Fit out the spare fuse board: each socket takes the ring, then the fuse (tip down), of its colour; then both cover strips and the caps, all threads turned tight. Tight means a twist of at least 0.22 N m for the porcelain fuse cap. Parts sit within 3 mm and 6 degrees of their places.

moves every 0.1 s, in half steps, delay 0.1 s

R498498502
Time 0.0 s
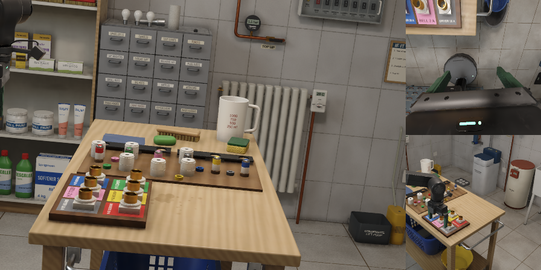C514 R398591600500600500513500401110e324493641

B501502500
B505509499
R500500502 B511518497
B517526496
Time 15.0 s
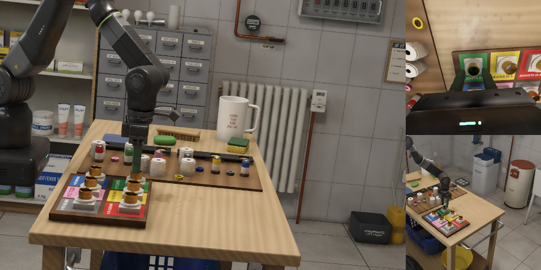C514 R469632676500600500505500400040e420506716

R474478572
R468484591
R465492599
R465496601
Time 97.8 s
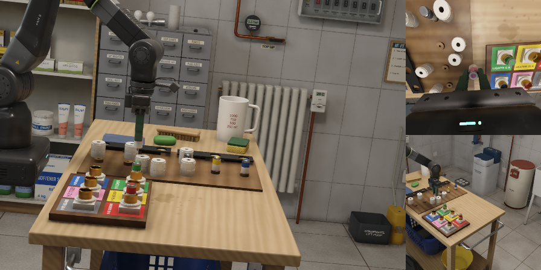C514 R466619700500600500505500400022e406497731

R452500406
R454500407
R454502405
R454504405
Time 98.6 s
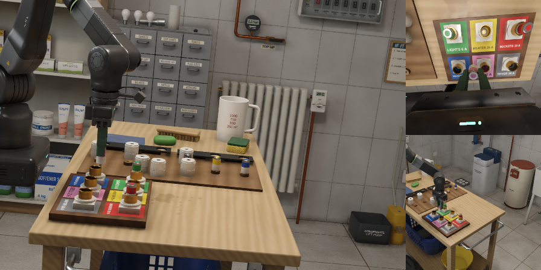C514 R446621660500600500505500400022e403499713

R487526474
R497522494
R500512502
hold
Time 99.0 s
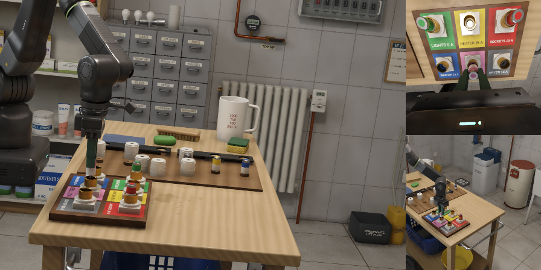C514 R443626652500600500505500400022e405502707

hold
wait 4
R500498504
hold
hold
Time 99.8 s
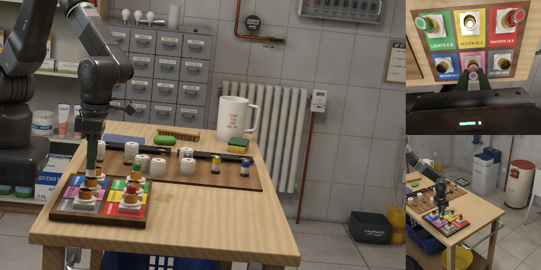C514 R443627653500600500505500400022e406502706

hold
R500502504
R500506504
R500508502
R498508502
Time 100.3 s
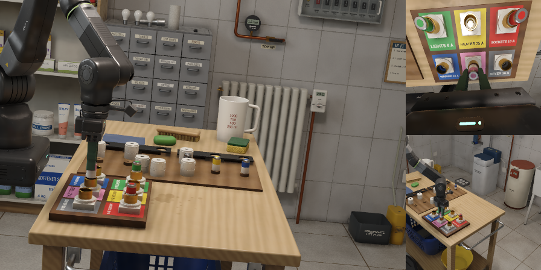C514 R443628653500600500505500400022e406502706

R498510502
R500510502
R500508502
R498508502
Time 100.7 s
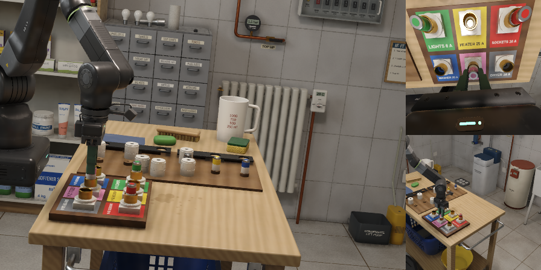C514 R443630653500600500505500400022e407503705

R498510502
R498514502
R498516502
R500516504
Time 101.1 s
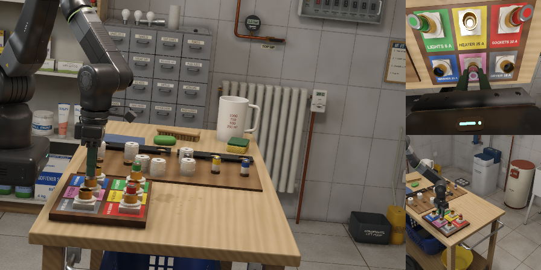C514 R443631653500600500505500400022e408504704

R500520504
R498522504
R498520502
hold
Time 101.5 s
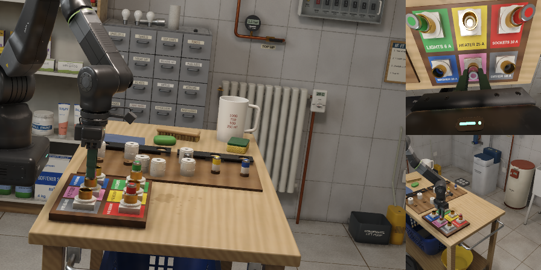C514 R443632653501600499505499400022e409504704

hold
R498510504
R498502504500500500518
R498500504
hold
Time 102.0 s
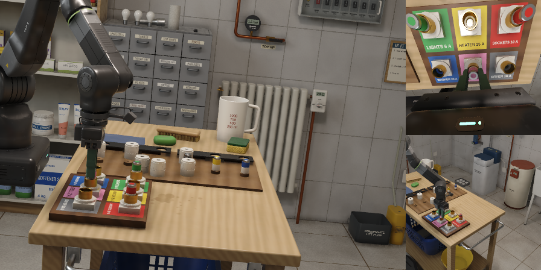C514 R443632653501600499505499400022e408504704

hold
hold
hold
R500482502
R502466504
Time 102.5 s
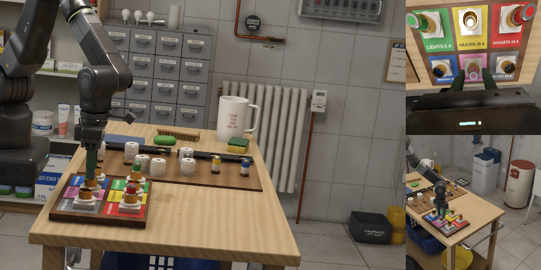C514 R443632653500600500505500400040e408504704

R515454526500494500500
R535450550500486500500
R553462572500470500500
R561478585500458500500
